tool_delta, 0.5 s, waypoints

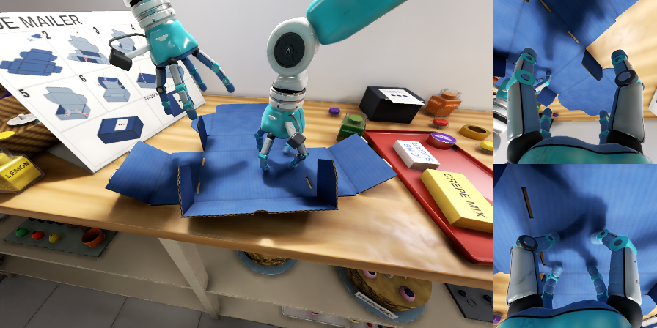R 70 257 315, 0 100 1, -75 -1 66, 62, tips 0 -38 123, 38 0 123, 0 37 123, -38 0 123. L -100 141 368, 32 95 1, -95 32 -6, 126, tips 0 71 124, 74 0 123, 0 -69 124, -74 0 123. Base. Head 0 41. Camera 272, 0 66 75, 100 0 0

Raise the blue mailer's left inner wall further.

R500497515501501500501t500500501i512500502m500500501r492500502 L511513499498499490480t500487500i485500500m500511499r515500501 B500500500
